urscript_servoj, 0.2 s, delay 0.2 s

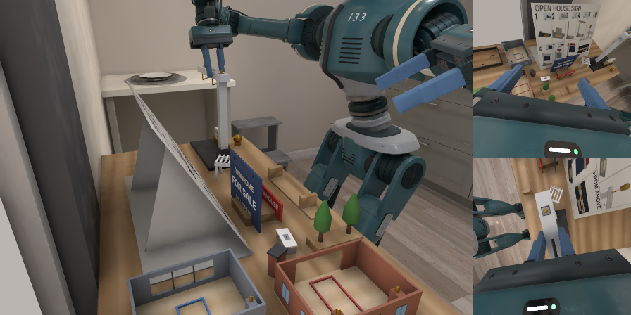R joints 97 39 -80 99 -72 86 -28, 455 -88 263, -1 35 -94, 100 1 -1, 25. L joints -21 56 64 118 -75 86 -23, 356 431 302, 69 -48 -54, -55 -84 3, 110. Torso joints 436. Base. Camera 722 765 394, -33 -86 -40, -93 36 -1
servoj([1.6887, 0.6777, -1.3892, 1.7297, -1.2571, 1.4934, -0.4862]) # right
rq_move(196) # right
servoj([-0.3643, 0.9841, 1.1176, 2.0632, -1.3159, 1.5078, -0.4014]) # left
rq_move(0) # left
set_torso([0.436])
set_base([0.000, 0.000, 0.0000])

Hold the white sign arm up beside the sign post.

servoj([1.6831, 0.6786, -1.3918, 1.7316, -1.2620, 1.4889, -0.4877]) # right
rq_move(255) # right
servoj([-0.3643, 0.9847, 1.1165, 2.0627, -1.3162, 1.5071, -0.4015]) # left
set_base([0.000, 0.000, -0.0001])
